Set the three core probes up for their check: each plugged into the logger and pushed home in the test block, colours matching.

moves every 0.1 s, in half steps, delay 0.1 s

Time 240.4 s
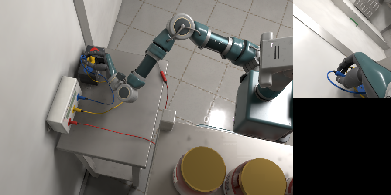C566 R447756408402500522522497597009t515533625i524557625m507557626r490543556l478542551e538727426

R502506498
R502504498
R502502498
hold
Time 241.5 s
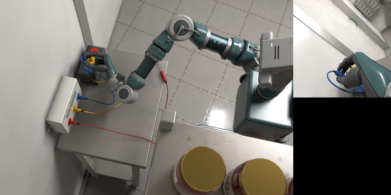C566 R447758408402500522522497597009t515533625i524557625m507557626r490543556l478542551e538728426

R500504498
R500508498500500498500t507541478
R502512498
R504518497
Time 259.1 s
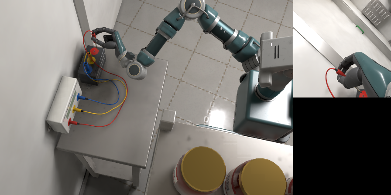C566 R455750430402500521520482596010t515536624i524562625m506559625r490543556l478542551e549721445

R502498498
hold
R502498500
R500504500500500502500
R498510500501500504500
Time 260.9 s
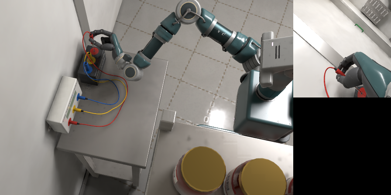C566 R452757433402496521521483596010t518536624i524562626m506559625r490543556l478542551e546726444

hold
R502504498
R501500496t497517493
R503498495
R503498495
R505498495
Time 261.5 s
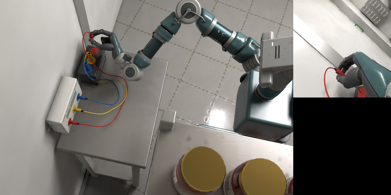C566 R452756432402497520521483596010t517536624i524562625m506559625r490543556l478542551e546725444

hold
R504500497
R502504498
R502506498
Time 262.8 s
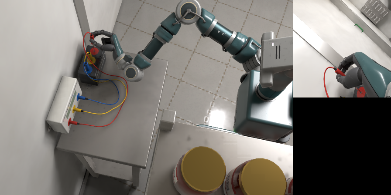C566 R452757432402496521521483596010t518536624i524562625m507559625r490543556l478542551e546726444

R502494498
R504494497
R504494497
R504494497t499519493i499495498m499488495
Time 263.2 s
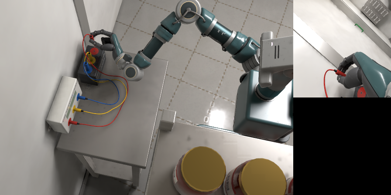C566 R452756432402497521521483596010t513535624i524559625m507560625r490543556l478542551e547725444

hold
hold
hold
R502496498498500500500
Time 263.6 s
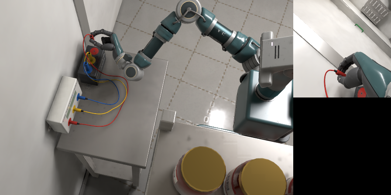C566 R452756432402497521521483596010t513535624i523560625m507560625r490543556l478542551e547725444

R502494498494500499500
R502492498488500500500t501518493m499487494
R502492498484502501500
R502492498482502500500
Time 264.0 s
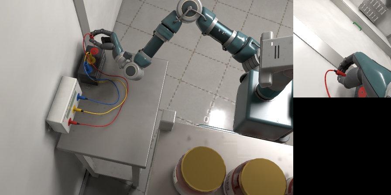C566 R452755432402498521521490597010t513535624i523560625m507560625r490543556l478542551e547724445

R502494500482500500500
R504496499482500500500
R504498497482500500500
R502498498486500501500
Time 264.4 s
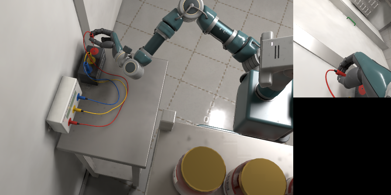C566 R452754432402502521522503598010t513535624i523560625m507560625r490543556l478542551e548724447

R502500498492500500500t502518493
hold
R502498498
hold
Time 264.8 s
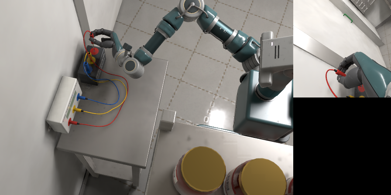C566 R452754432402504521522509597010t514536624i523560625m507560625r490543556l478542551e549724448

hold
R502500500
R500500502
R500502502
R500502502
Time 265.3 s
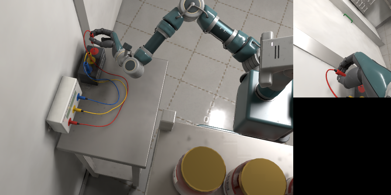C566 R452754433402503521522509597010t514536624i523560625m507560625r490543556l478542551e549725448

R502502500
R502502498
R502504498
R502506498
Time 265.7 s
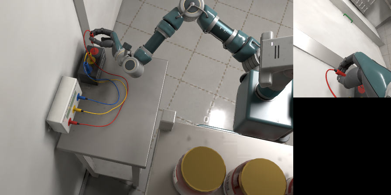C566 R452755433402503521522509597010t514536624i523560625m507560625r490543556l478542551e549725448

R502508498
R502506498
R501506496
R503504495
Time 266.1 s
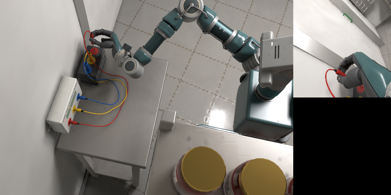C566 R452757434402503521522509597010t514536624i523560625m507560625r490543556l478542551e549726448

hold
hold
hold
R499502496502500500500t504528487i499490496m498482490r500500501
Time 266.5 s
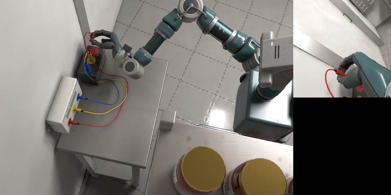C566 R452758433402503521522509597010t514536624i523560625m507560625r490543556l478542551e549726448

R499506494504500499500t505534483i498487494m498479488
R500512492506500499500t505534483i498486495r500501500
R500514492506500499500m502479489
R501516494504500499500m498479488
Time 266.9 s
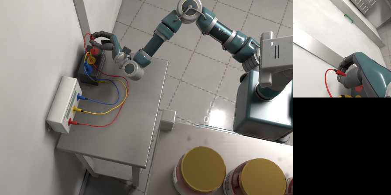C566 R452760433402504521522505598009t515536624i524560625m507560625r490543556l478542551e548727447

R501518496
R502520498
R502520498
R502520498
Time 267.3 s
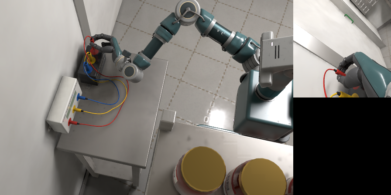C566 R452764432402503521521504598009t515536624i524560625m508560625r490543556l478542551e547729446

R502518500
R504516497500500498500
hold
R502506500
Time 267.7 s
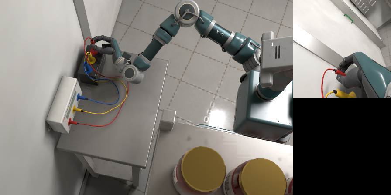C566 R452766432402503521522504598009t516536624i525559625m508560625r490543556l478542551e546731446

hold
Rt504540478i496484493m497476486
R502510498t506544472i496481491m497473483
R502518498t506545471
R502524500
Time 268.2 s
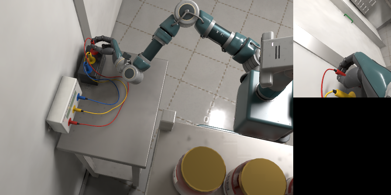C566 R452767432402503521522504598008t515536624i525559625m506560625r490543556l478542551e546731446

R502522500m499473483
R504522499
R504522499
R502520500
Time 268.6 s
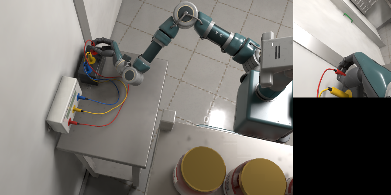C566 R452770432402503521521504598008t516536624i526559625m506560625r490543556l478542551e545733445

R504518499
R504516499
R504520499
hold
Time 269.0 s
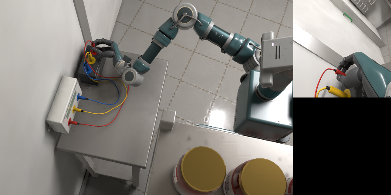C566 R452771432402502521521504598008t516537624i526559625m506560625r490543556l478542551e545734445

hold
R504512499t506544472i494480490m498476487
R502504500t505540476i494482492m498478489
R502500498t504538479i495483493m498480490
R502496498t504536481i497484493
